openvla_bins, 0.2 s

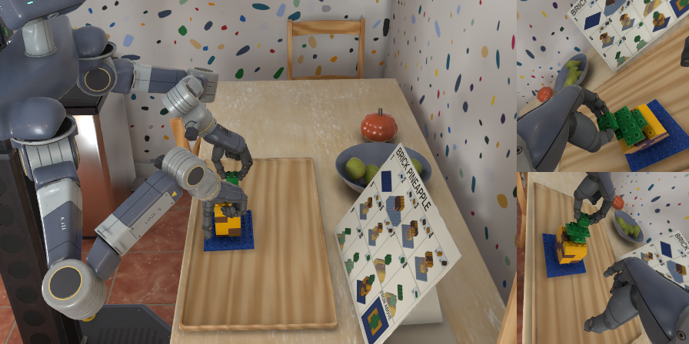R -79 114 1367, 2 84 54, 63 -42 65, 58, tips 15 -3 125, 15 97 125, 6 44 74, -10 40 66, -22 39 60. L -68 6 1541, 2 84 54, -100 4 -3, 25, tips 15 -27 124, 23 -68 126, 6 -68 125, -10 -41 56, -22 -41 51. Base. Camera 1734, -2 -84 -54

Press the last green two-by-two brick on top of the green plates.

128 128 128 128 128 128 155 128 128 128 128 128 128 128 128 128 128 128 128 128 128 128 128 122 123 128 128 128 28 128 128 128 128 128 128 128 128 128 127 127 127 128 128 128 128 128 128
